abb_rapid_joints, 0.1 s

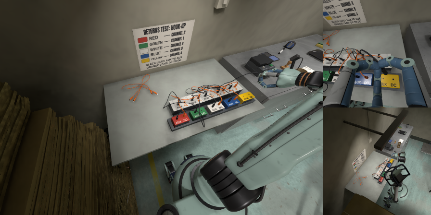R joints 77 33 92 70 75 6, 317 -481 1082, 82 18 -54, -18 -82 -55, 0, tips 0 0 132, 10 5 133, -8 6 131. Torso joints 268. Base. Camera 39 189 1503, 51 -17 -85, -31 -95 0
MoveAbsJ [76.9,33.0,92.3,70.1,74.6,6.4], vmax, fine, tool0;
g_MoveTo 0.0;
Set_thumb [0.0,-0.5,131.8];
Set_index [10.4,5.2,132.5];
Set_middle [-7.6,5.7,131.3];
Set_torso [268.3];
Set_base [0.0,0.0,0.0];

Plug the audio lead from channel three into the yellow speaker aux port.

MoveAbsJ [78.6,35.1,94.9,73.1,74.8,9.4], vmax, fine, tool0;
g_MoveTo 9.5;
Set_thumb [0.0,14.1,119.0];
Set_index [-11.1,-6.1,113.2];
Set_middle [10.2,-6.3,113.9];
Set_base [0.0,-0.1,0.0];
